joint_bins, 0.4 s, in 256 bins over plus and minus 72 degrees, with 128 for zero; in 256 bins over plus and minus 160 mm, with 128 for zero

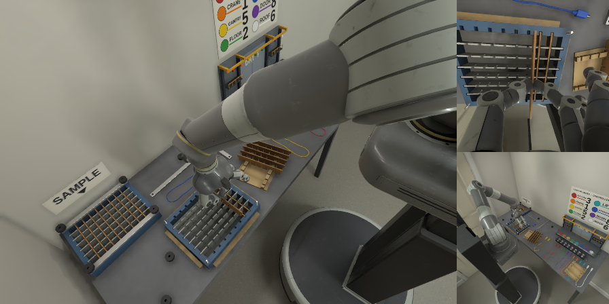R joints -76 60 -46 105 40 53 80, 457 313 897, -2 -10 -99, -5 -99 10, 0, tips 0 -12 175, 30 97 176, 0 8 177, -30 96 176. Torso joints 884. Base. Camera 165 565 1556, 43 -47 -77, -79 -61 -7

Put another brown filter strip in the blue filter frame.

129 132 130 125 131 126 130 0 128 128 128 128 128 128 128 128 128 128 128 128 128 128 128 128
